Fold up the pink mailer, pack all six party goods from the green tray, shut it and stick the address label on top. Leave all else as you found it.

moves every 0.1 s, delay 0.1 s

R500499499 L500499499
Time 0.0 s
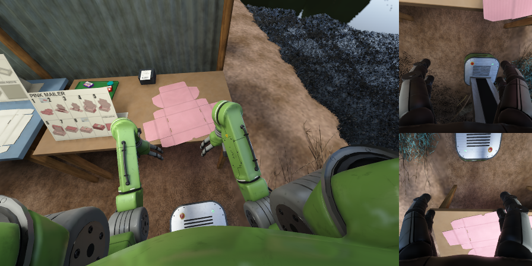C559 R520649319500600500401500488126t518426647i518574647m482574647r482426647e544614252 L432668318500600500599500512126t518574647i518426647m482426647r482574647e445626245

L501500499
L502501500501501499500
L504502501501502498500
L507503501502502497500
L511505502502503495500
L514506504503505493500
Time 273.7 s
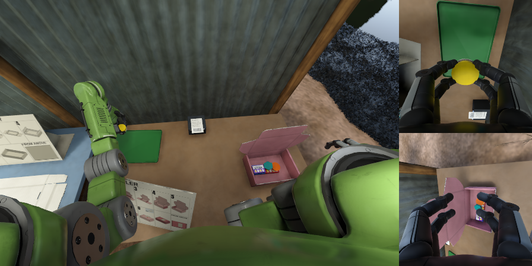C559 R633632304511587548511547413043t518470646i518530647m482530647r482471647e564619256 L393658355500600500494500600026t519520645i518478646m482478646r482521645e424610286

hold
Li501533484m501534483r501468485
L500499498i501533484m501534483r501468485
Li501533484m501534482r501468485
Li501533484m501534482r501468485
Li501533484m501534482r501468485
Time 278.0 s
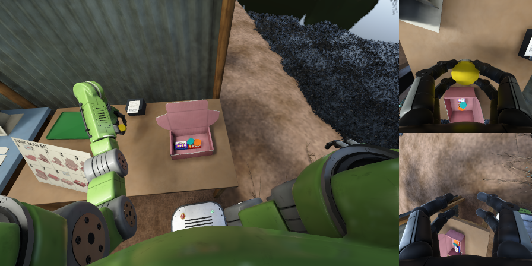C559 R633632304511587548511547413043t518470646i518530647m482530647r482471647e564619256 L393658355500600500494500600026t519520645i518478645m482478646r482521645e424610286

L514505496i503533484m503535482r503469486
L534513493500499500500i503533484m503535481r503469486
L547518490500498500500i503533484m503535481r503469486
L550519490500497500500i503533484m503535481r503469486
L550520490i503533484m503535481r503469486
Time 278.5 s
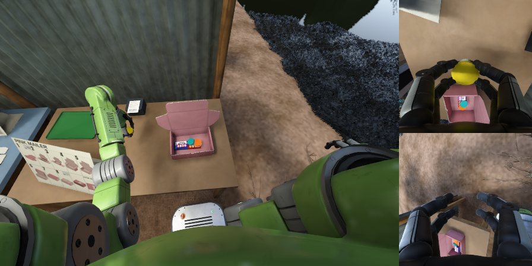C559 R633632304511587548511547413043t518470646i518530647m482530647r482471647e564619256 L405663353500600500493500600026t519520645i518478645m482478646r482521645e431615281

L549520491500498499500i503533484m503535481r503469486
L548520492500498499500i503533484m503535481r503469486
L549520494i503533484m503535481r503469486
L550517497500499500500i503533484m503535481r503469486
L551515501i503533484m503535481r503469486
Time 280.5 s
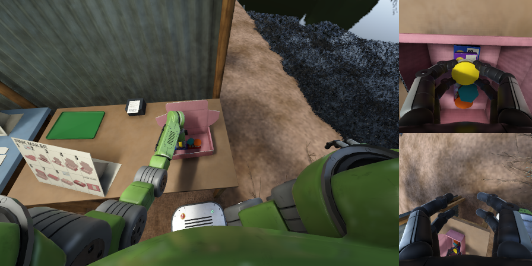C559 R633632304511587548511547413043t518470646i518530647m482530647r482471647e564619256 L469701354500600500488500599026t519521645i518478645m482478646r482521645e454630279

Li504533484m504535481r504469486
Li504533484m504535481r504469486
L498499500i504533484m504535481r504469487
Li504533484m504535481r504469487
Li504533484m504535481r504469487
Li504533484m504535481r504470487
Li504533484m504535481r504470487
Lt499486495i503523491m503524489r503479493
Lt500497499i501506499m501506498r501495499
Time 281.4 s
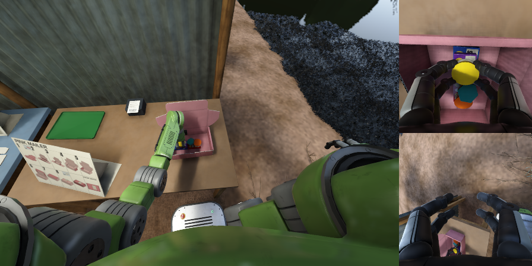C559 R633632304511587548511547413043t518470646i518530647m482530647r482471647e564619256 L469701355500600500488500599026t519521645i518478645m482478646r482521645e454630279

Lt500501500i500499500m500499500r500501500
Lt500501500i500498500m500498500
Lt500501500i500498500m500498500r500502500
Lt500502500i500498500m500498500r500502500
Lt500508500i500493500m500493500r500508500
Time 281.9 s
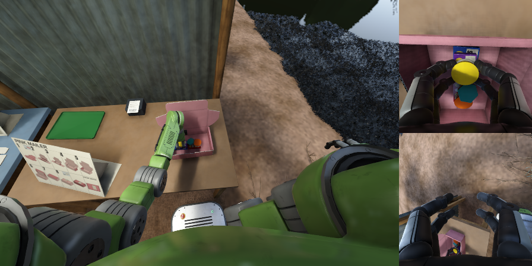C559 R633632304511587548511547413043t518470646i518530647m482530647r482471647e564619256 L469701355500600500488500599031t519523646i518476646m482475646r482523646e454630279

Lt499514501i500487501m500487500r500514501
Lt499511501m500490500r500512501
Lt500505500i500494500m500495500r500506500
Li500499500
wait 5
Le500504500
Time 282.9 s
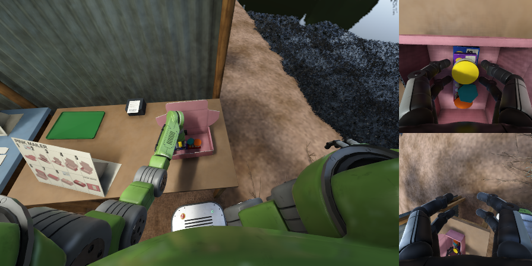C559 R633632304511587548511547413043t518470646i518530647m482530647r482471647e564619256 L469701355500600500488500599056t519536646i518464647m482464646r482536646e454630279

L499497499
L499483498t500500501r500500501
L499464499
L496455496499501502500
L490455493498502504500
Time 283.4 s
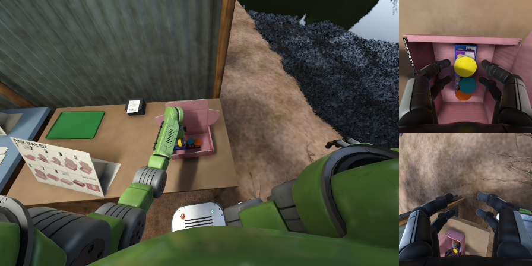C559 R633631304511587548511547413043t518470646i518530647m482530647r482471647e564619256 L469691355500600501488499599056t519536647i518464647m482464646r482536647e454629278

L478464485496504508500
L465475477494507513500
L458483472493508516500e496495488
L457485471492508517500e496497486
L457487471492508517500
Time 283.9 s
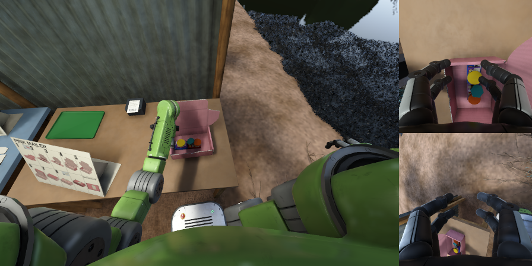C559 R633631304511587548511547413043t518470646i518530647m482530647r482471647e564619256 L453676345481598495498505600055t519536647i518464647m482464646r482536647e452626274

L456490471492509517500
L456493470492509517500
L455495470492509518500
L455497470493508518500
L454499470493508517500
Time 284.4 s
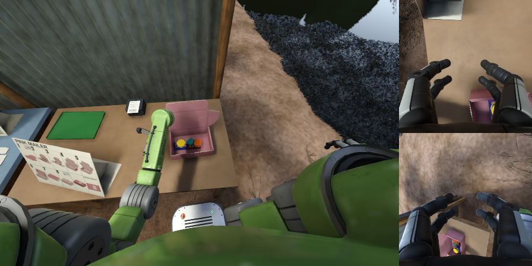C559 R633632304511587548511547413043t518470646i518530647m482530647r482471647e564619256 L430672331452587489510518598055t519536647i518464647m482464646r482536647e450626263

L454500470493508517500
L454501469492509518500
L455501469493509518500
L455502469493509517500
L455501469493508517500
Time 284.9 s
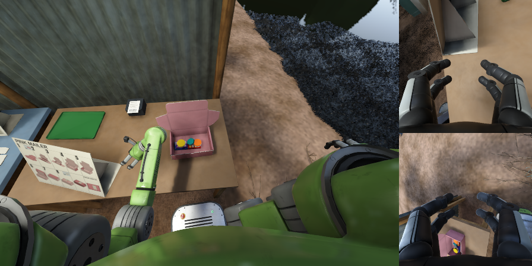C559 R633632304511587548511547413043t518470646i518530647m482530647r482471647e564619256 L407672316428568489517533593055t519536647i518464647m482464646r482536647e447629248

L455502468493508518500
L455502470493509517500
L456503472494508516500
L461505479496506512500
L467508487498504507500
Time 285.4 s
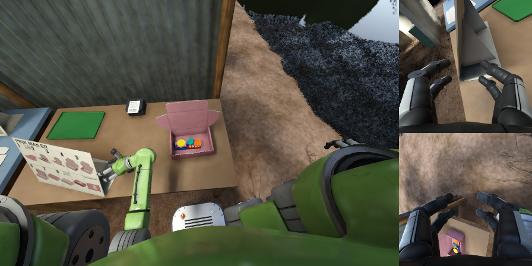C559 R633632304511587549511547413043t518470646i518530647m482530647r482471647e564619256 L383672302411545494518547586055t519536647i518464647m482464646r482536647e447633232

L471510493499502503500
L474511496
L476511498
L477511498
L485507499
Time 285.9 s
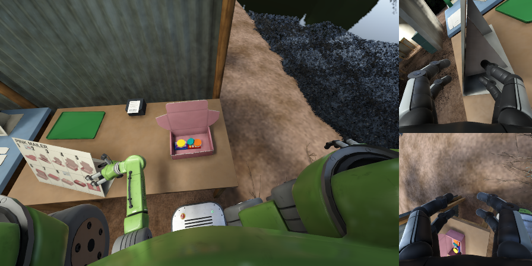C559 R633632304511587548511547413043t518470646i518530647m482530647r482471647e564619256 L369677300409541495518549585055t519536647i518464647m482464646r482536647e449635231

L494503498
hold
hold
hold
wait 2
L500501500
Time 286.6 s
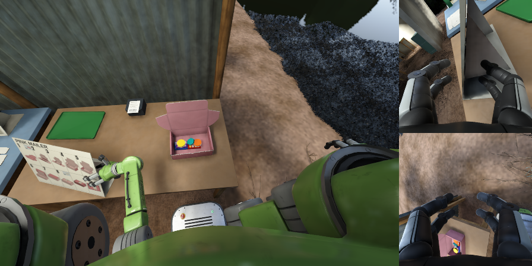C559 R633632304511587548511547413043t518470646i518530647m482530647r482471647e564619256 L367678300409541496518549585055t519536647i518464647m482464646r482536647e449635232

hold
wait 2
L499499499t500494500i500505500m500505500r500495500
L499499498
L499499497t500494500i500505500m500505500r500495500
Lt500494500i500505500m500505500r500494500
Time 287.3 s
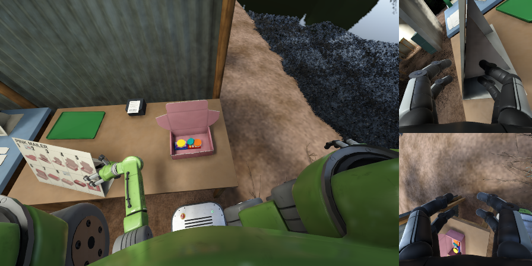C559 R633632304511587548511547413043t518470646i518530647m482530647r482471647e564619256 L367678300409541496518549585048t519531647i518467647m482467647r482533647e449635232

L499499498t500494500i500505500m500505500r500494500
L499499501t500494500i500505500m500505500r500494500
L497500510500497500500t500494500i500505500m500505500r500494500
L495500520500495500500t500494500i500505500m500505500r500494500
L494500525500493500500t500494500i500505500m500505500r500494500
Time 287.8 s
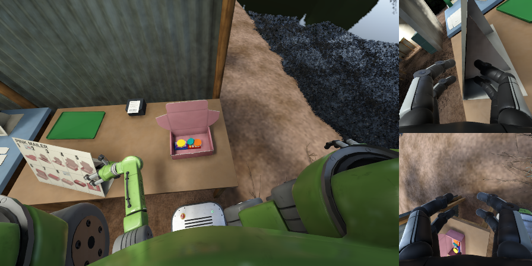C559 R633632304511587549511547413043t518470646i518530647m482530647r482471647e564619257 L366678301409541494517549585032t519522647i518474647m482474647r482524647e448635234

L493500526500493500500t500494500i500505500m500505500r500494500
L492500525500494500500t500494500i500499500m500500499r500494500
L492499523500494499500t500494500i500499500m500499500r500494500
L490499519500494499500t500494500i500498500r500494500
L487499516500495500500t500494499r500494499
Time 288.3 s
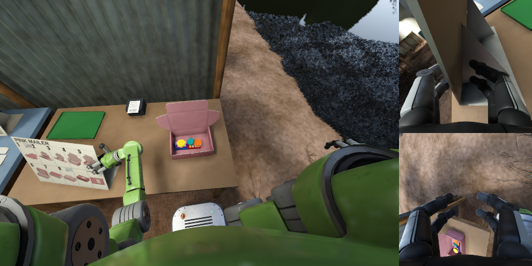C559 R633632304511587548511547413043t518470646i518530647m482530647r482471647e564619256 L363678313410540483506550587020t519513647i518477647m482476646r482516647e442635252

L485500509500496500500t500494500r500494500
L484500505501496499500t500495500r500494500
L483500501501497499500r500495500
L483500499500498500500t500496498i500508498m500508498r500493497
L489500498500499500500t500487493i500523492m500523492r500480489
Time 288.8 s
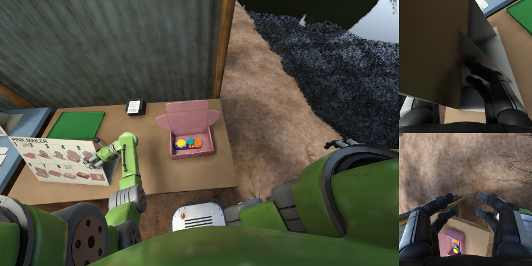C559 R633632304511587548511547413043t518470646i518530647m482530647r482471647e564619256 L355678318412541476499549587012t519504647i518476647m482475647r482507647e437633263

Lt500479487i500534484m500534484r500470480
Li500528486r500476484
Lt500482488i500527486m500528486
Lt500481488i500528485m500529485r500477484
hold
L501499498501502501500t500490495i500515494m500515494r500488493
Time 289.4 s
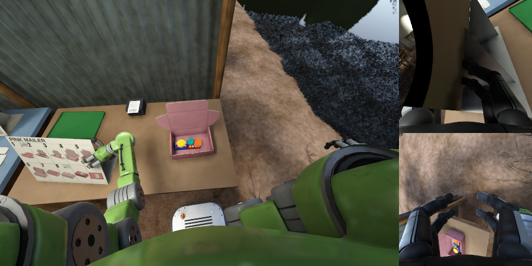C559 R633632304511587548511547413043t518470646i518530647m482530647r482471647e564619256 L353678318412540475499550587000t519499644i518486644m482484644r482497642e436633264

L501499496501505505500t500501500i500501500m500501500r500500501
L501500494500508508500i500499500m500499500r500501500
L501500493500510509500t500501499i500499499m500498500r500501499
L499500494500510511500t500501499i500499499m500498500r500501499
L498501495501510514500t500502500i500498500m500498500r500502500
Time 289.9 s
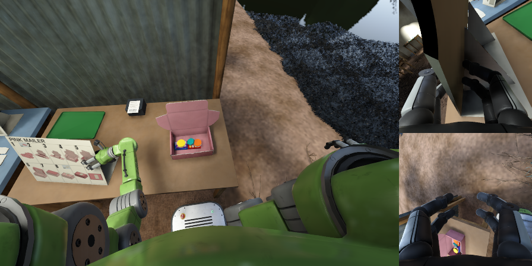C559 R633632304511587548511547413043t518470646i518530647m482530647r482471647e564619256 L353678317407533485503550587001t519501644i518483645m482483645r482500643e439635257

L497502497501510517500t500515501i500491501m500492501r500515502
L496503498501511518500t500516502i500491502r500520503
L493502499500509514500i500494502r500515503
L489502498500505508500t500505501i500499501m500499501
L484500498t500502501i500502500m500502501
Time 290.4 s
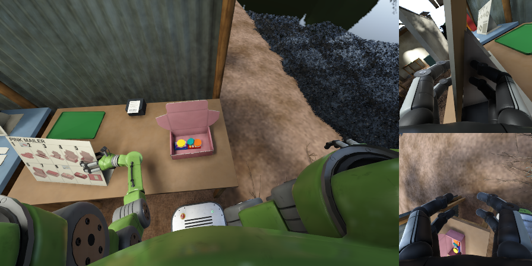C559 R633632304511587548511547413043t518470646i518530647m482530647r482471647e564619256 L351678316400507502505550587025t519516646i518475646m482475646r482517645e441639252

L482500498t500502501i500503500m500503501
L482500498t500502501i500504500m500504500
L482500498i500504500m500505500
L486500498
Lt500502500i500502500
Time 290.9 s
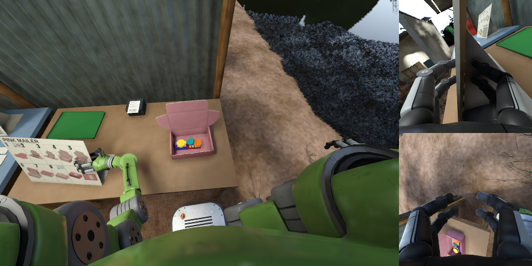C559 R633632304511587548511547413043t518470646i518530647m482530647r482471647e564619256 L342678316400504503505549587024t519519647i518479646m482479646r482518646e438639254

L498499499
hold
Lt499500500
hold
R497499501 L503500499t500503500i500497500m500496500r500504500
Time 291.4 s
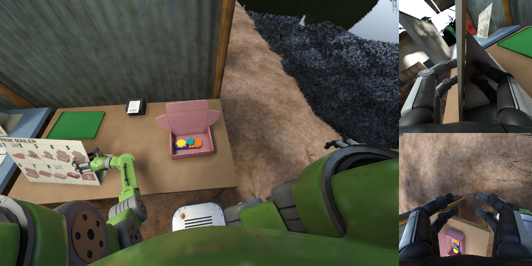C559 R633632304511587548511547413043t518470646i518530647m482530647r482471647e564619256 L341678316400504503505550587023t518520647i518481646m482481646r482518646e437639255

R485498514499500500500 L519499498t500510500i500491500m500490500r500510500
R471497528498499501500 L536497498t500510500i500490500m500489500r500511500
R463496535 L546496497t500506500
R462496536499499502500 L547495497500499499500
R462496536498500502500 L545495499501498495500m500499500
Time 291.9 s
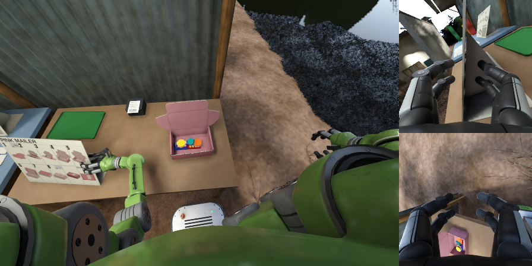C559 R622631316510588546511545412043t518470646i518530647m482530647r482471647e560620258 L356677315400505503505549587043t518530647i518471646m482470647r482529646e442640249

R462496536498500502500 L541492503502496491500
R462496535499499501500 L533490506504495487500
R461496535499499502500 L525490508504494484500
R460496533499499502500 L520490510504493482500
R458495531498499502500 L519490511505493482500
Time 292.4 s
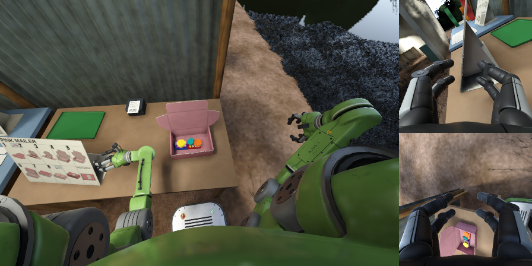C559 R602630335508590543510542410043t518470646i518530647m482530647r482471647e556620263 L374674317403525497508544589043t518530647i518470646m482470647r482530646e445638245

R457495529 L518490510505493481500
R456495527499499502500 L518489510505494481500
R454495524499499502500 L518489510504494481500
R453495522498499502500 L518489509504493482500
R452495520498499502500 L518490510504493482500
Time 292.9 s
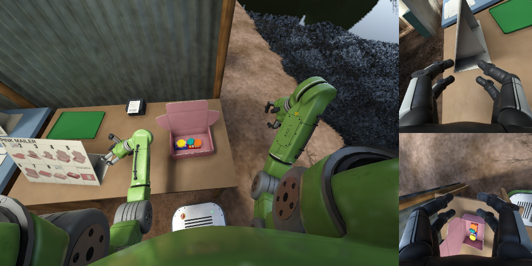C559 R579628350505592540510539408043t518470646i518530647m482530647r482471647e553619269 L384669322417555490511534593043t518530647i518470646m482470647r482530646e445633251

R451494518498499502500e489490510 L517490511505493481500e498494512
R450494515 L517490512505493481500
R450494513499499501500 L517490513504493482500
R450495513498499502500 L517491515504494482500
R450494513498499502500 L516490517505494481500
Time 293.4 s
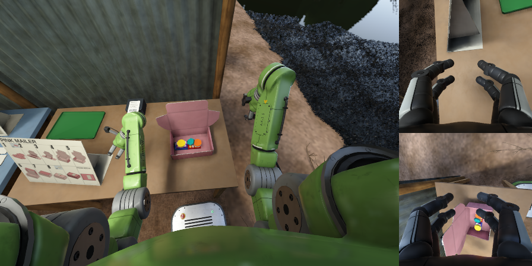C559 R554625359503593536511536407043t518470646i518530647m482530647r482471647e547615275 L394665328440579486509524597043t518530647i518470646m482470647r482530646e443629261

R449494513498499502500 L516490519505494481500
R449494512499499502500 L516491521504493482500
R449495512499499502500 L516492523504493482500
R450495512498499502500 L515491526505494481500
R450494512498499502500 L515491527505494481500
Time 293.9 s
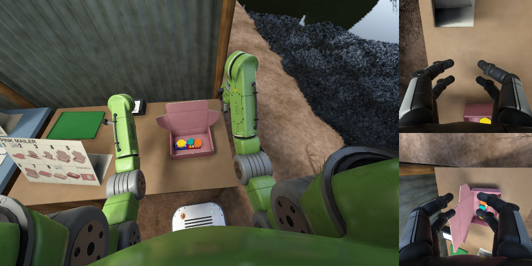C559 R527623366500595532511532406043t518470646i518530647m482530647r482471647e539610284 L404662340471595488504514599043t518530647i518470646m482470647r482530646e439621273

R450494512499499502500e480486518 L515492529505494482500
R451495512499499502500 L515492529505494482500
R453496512499499502500 L516492529505494482500e486486525
R457501512499499502500 L516492530505494482500e486486522
R462506513 L516493531506494482500
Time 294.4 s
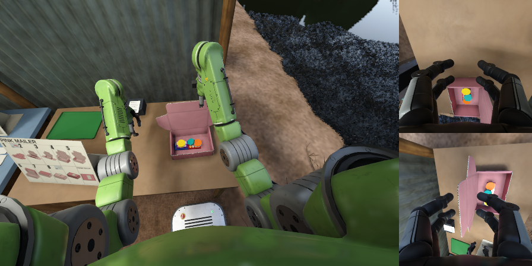C559 R502621373498596529511529405043t518470646i518530647m482530647r482471647e528603294 L413658355504600493496507600043t518530647i518470646m482470647r482530646e433614286

R467510513 L517495536506493482500
R472510511 L517495539505494483500
R484508506 L512497526503496489500
R496503502 L505498509
hold
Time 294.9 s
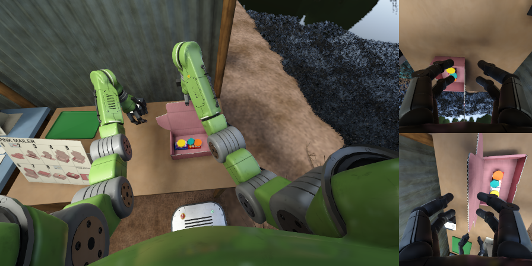C559 R488625379498596528511528405043t518470646i518530647m482530647r482471647e520602300 L421655371530596500488504599044t518530647i518470646m482470647r482530646e427607298

hold
hold
hold
R502500501 L501501500
R503500501
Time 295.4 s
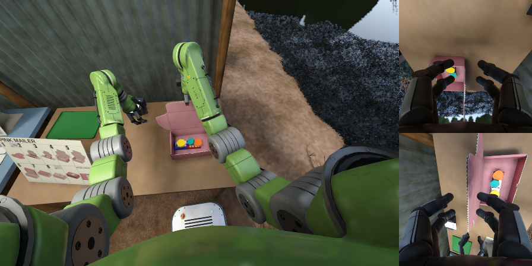C559 R488625379497596529511529405043t518470646i518530647m482530647r482471647e520603301 L421655371530596501488502599044t518530647i518470646m482470647r482530646e427608298

hold
L502498498
R502499498
hold
R502501499 L501500499
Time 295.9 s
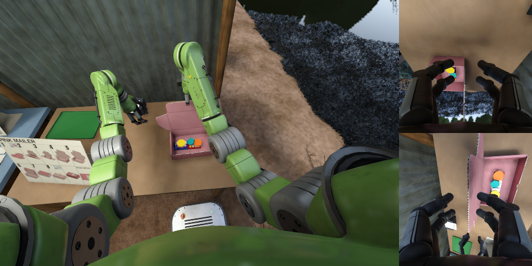C559 R488625379497596529511529405043t518470646i518530647m482530647r482471647e520603300 L421655371529596501488502599044t518530647i518470646m482470647r482530646e427608298

R501506499e500505501 L500506499e500507501
R501514499e500513501 L500514499e500515501
R501521499e500521502 L501521499e500521501
R501521499e500522502 L501521499e500521501
R501517499e500518502 L501517498e500518501
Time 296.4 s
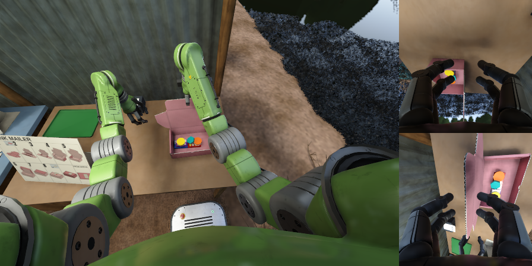C559 R488626379497596529511529405043t518470646i518530647m482530647r482471647e520602300 L421656371529596501488502599044t518530647i518470646m482470647r482530646e427607298

R501509498 L501508498
hold
hold
hold
L501499499
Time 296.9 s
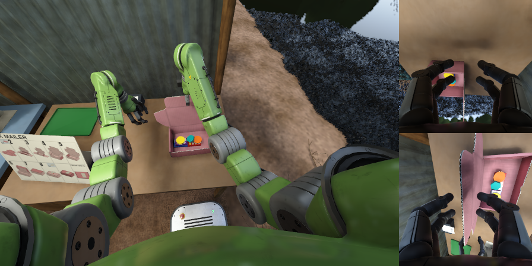C559 R488626379497596529511529405043t518470646i518530647m482530647r482471647e520603300 L421656371529596501488502599044t518530647i518470646m482470647r482530646e427608298

R501499500t500501500i500498500m500498500r500502500
Rt500505500i500495500m500495500r500505500
Ri500495500r500505500
Rt500505500i500495500m500495500r500505500
Rt500505500i500495500m500495500r500506500
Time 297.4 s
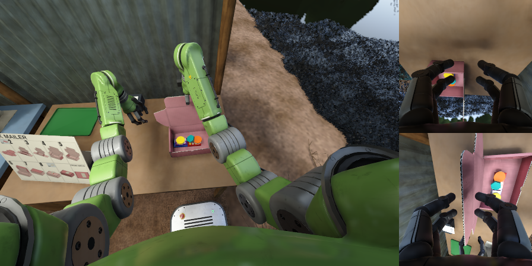C559 R488626379497596529511529405035t518475646i518525647m482525647r482475647e520603300 L421656371529596501488503599044t518530647i518470646m482470647r482530646e427608298

Rt500505500i500495500m500495500r500505500
Rt500505500i500495500m500495500r500506500
Rt500505500i500495500m500495500r500506500
Rt500505500i500495500m500495500r500506500
Rt500505500i500495500m500495500r500506500
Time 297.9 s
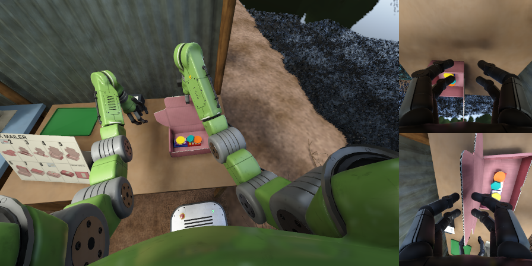C559 R488626379497596529511529405020t518483646i518518647m482518647r482483647e520603300 L421656371529596501488502599044t518530647i518470646m482470647r482530646e427608298

Rt500505500i500495500m500495500r500506500
Rt500505500i500495500m500495500r500506500
Rt500505500i500495500m500495500r500506500
Rt500505500i500495500m500495500r500506500
Rt500505500i500495500m500495500r500505499
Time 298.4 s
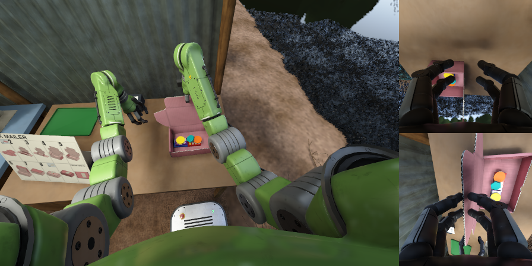C559 R488626379497596529511529405004t518491646i518511647m482511647r482491647e520603300 L421656371529596501488502599044t518530647i518470646m482470647r482530646e427608298

Rt500505500i500497500m500498500r500502499
Rt500507496i500488494m500488494r500513493
Rt500516491i500475486m500475486r500526485
Rt500523484i500465475m500465476r500536475
R502501495504500501500i500466477m500467478r500535476
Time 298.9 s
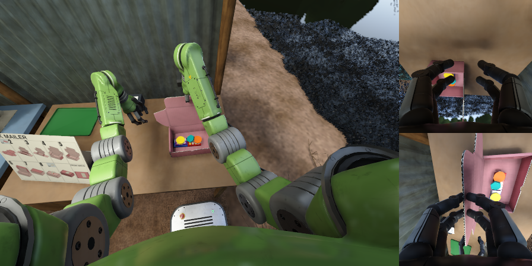C559 R488626379497596529511529405000t518494646i518508646m482508646r482494646e520603300 L421656371529596501488503599044t518530647i518470646m482470647r482530646e427608298

R502502491508500502500t500522486i500467479r500534477
R503503487512500502500m500468479
R503504485515500502500
R503506485518500502500
R503508486519500503500
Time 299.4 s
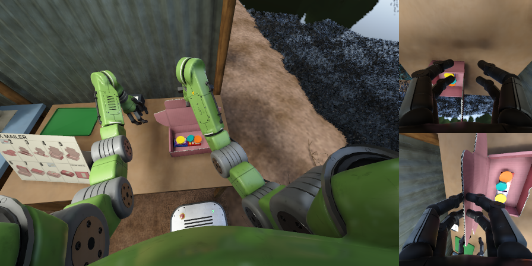C559 R489626375494589546510546412000t518494645i518507645m482507645r482494646e523612292 L421656371530596501488502599044t518530647i518470646m482470647r482530646e427608298

R503510486519500503500
R502513486519500502500
R502515487519500502500
R502517488519500503500
R502519489519500503500i500469480m500469481
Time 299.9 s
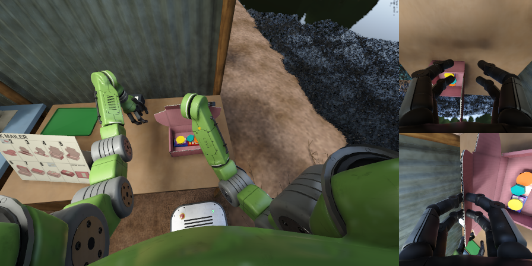C559 R489629369491567573508574433000t518494645i518507645m482507645r482494646e530629273 L421656372530596501488502599044t518530647i518470646m482470647r482530646e427608299

R502520490519500502500
R502520492519500502500
R502520493519500503500
R502520493519500503500
R502519494519500502500
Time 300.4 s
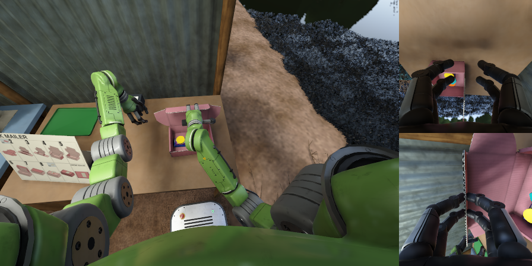C559 R490635365489538592504592462000t518494645i518507645m482507645r482495646e542639254 L421656372530596501488503599044t518530647i518470646m482470647r482530646e427608299

R502519496519500502500
R502520497519500502500
R501520499519500502500
R501520500518500502500i500468479m500468479
R501510500506500501500
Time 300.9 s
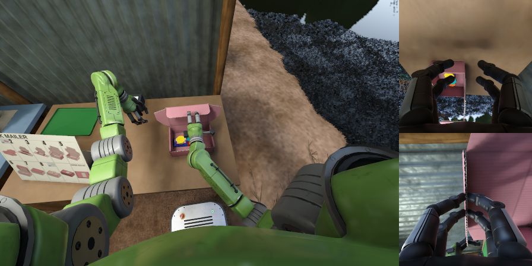C559 R490642364489505599500600495000t518495645i518507646m482507646r482495646e550643246 L421656372529596501488502599044t518530647i518470646m482470647r482530646e427608299

R501497499492500499500
R501487499483500498500
R501485499481500497500
R500485501480500497500
R500485503480500497500
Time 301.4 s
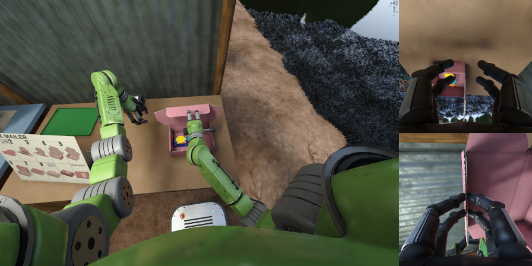C559 R490640364489522597502597478000t518495645i518507646m482508646r482495645e548642247 L421656372529596501488502599044t518530647i518470646m482470647r482530646e427608299

R500484504481500497500
R499485505482499497500
R499489504487499498500
hold
hold
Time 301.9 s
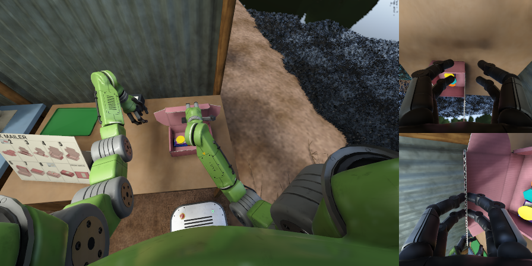C559 R490634366489549586506587451000t518495645i518507646m482508646r482495645e539638257 L421656371529596501488503599044t518530647i518470646m482470647r482530646e427608298

hold
hold
R501499499
hold
R501498499
Rt500521488i500467478m500467478r500532479
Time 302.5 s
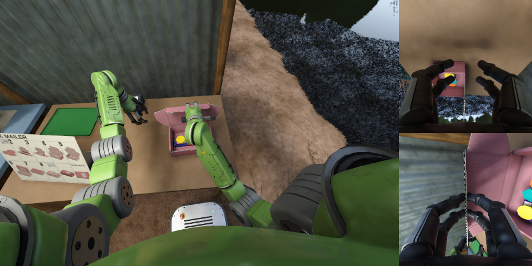C559 R490634366489550586506587451000t518495645i518507646m482508646r482495645e539638258 L421656371529596501488503599044t518530647i518470646m482470647r482530646e427608298

hold
hold
Rt500513493i500479488m500479488r500521488
Rt500502499i500496499m500496499r500504499
Rt500499500i500501500m500501500r500499500
Rt500499500i500501500m500501500r500499500
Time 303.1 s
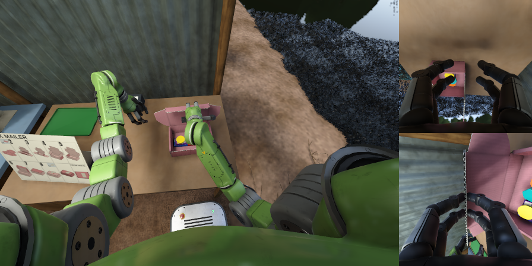C559 R490634366489550586506587451000t518493645i518508646m482508646r482494646e539638258 L421656371529596501488502599044t518530647i518470646m482470647r482530646e427608298

Rt500499499i500501499m500501499r500499499
Rt500498499i500502499m500502499r500499499
Rt500492500i500508500m500508500r500491500
Rt500485501i500513501m500513501r500482500
Rt500482502i500517501m500517501r500475500
Rt500487501i500514500m500513500r500484500
